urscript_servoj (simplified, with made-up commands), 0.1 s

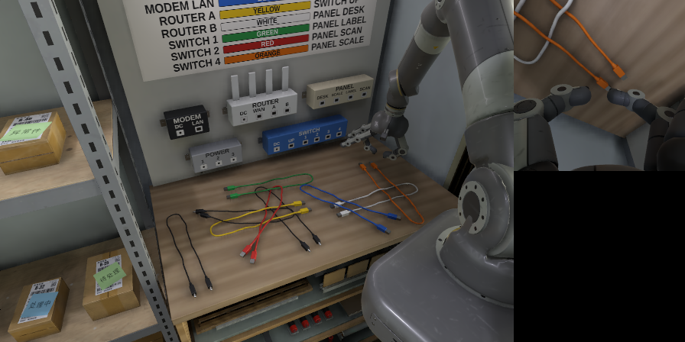R joints 41 52 -2 88 -1 40 -83, 545 -429 81, 12 -4 -99, 91 39 10, 21, tips 0 -23 158, 30 124 157, 0 21 160, -30 124 157. Torso joints 884. Base. Camera 2 438 711, 68 -44 -59, -56 -82 -4
servoj([0.7177, 0.9040, -0.0422, 1.5298, -0.0233, 0.6898, -1.4431])
rq_move(220)
set_thumb([0.000, -0.023, 0.158])
set_index([0.030, 0.124, 0.157])
set_middle([0.000, 0.021, 0.160])
set_ring([-0.030, 0.124, 0.157])
set_torso([0.884])
set_base([0.000, 0.000, 0.0000])

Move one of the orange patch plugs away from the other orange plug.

servoj([0.8093, 0.9545, 0.0733, 1.4484, -0.1361, 0.7274, -1.7545])
set_index([0.030, 0.124, 0.158])
